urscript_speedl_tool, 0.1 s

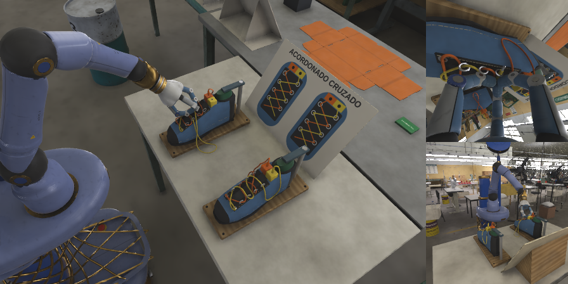R -60 722 700, 70 71 2, 68 -68 29, 1, tips 0 -10 133, 9 5 132, -3 3 133. Base. Camera 856, 0 79 61, 100 0 0

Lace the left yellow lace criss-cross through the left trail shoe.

speedl(in_tool([0.019, -0.005, -0.003, 0.00, 0.00, 0.00]), a=5)
rq_move(254)
set_thumb([0.000, 0.000, 0.000])
set_index([0.000, 0.000, 0.000])
set_middle([0.000, 0.000, 0.000])
set_base([0.000, 0.000, 0.00])
